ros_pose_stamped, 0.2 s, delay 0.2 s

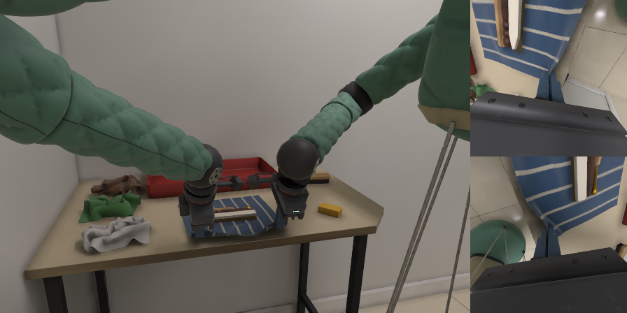R 442 129 31, 37 -19 -91, 80 -42 42, 2. L 534 310 31, 37 -19 -91, -80 43 -41, 3. Base. Camera -55 697 417, 73 -62 -28, -65 -76 0
right_pose: {position: {x: 0.4416, y: 0.1294, z: 0.0314}, orientation: {x: 0.836, y: 0.505, z: 0.113, w: 0.182}}
right_gripper: {position: 0.0018}
left_pose: {position: {x: 0.5337, y: 0.3096, z: 0.0314}, orientation: {x: -0.504, y: 0.837, z: -0.181, w: 0.110}}
left_gripper: {position: 0.0025}
base: {forward: 0.0000, left: 0.0000, turn_left: 0.000}

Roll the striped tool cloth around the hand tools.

right_pose: {position: {x: 0.4386, y: 0.1314, z: 0.0216}, orientation: {x: 0.831, y: 0.503, z: 0.123, w: 0.204}}
right_gripper: {position: 0.0218}
left_pose: {position: {x: 0.5310, y: 0.3107, z: 0.0226}, orientation: {x: -0.500, y: 0.832, z: -0.205, w: 0.126}}
left_gripper: {position: 0.0215}
